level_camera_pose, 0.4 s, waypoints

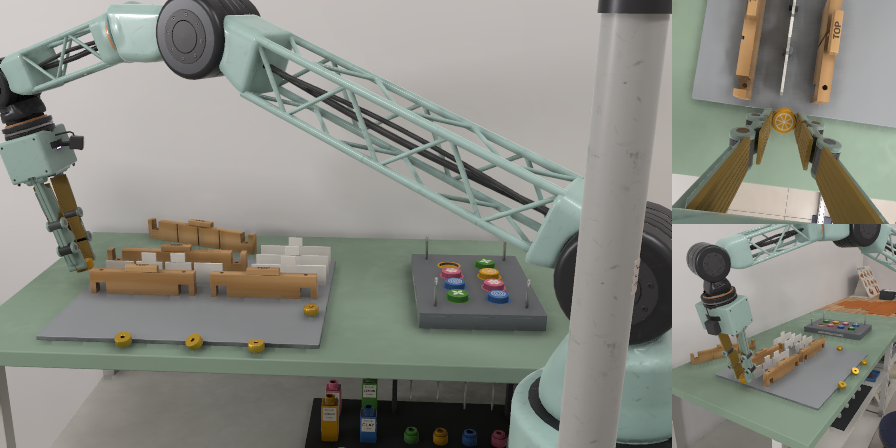R -489 467 1343, 27 96 -2, -6 0 -100, 34. Base. Camera 530, 0 29 96, 100 0 0
R378617586527596498494500400034 B500500500

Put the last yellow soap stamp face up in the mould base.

R386600586527596498490501401024
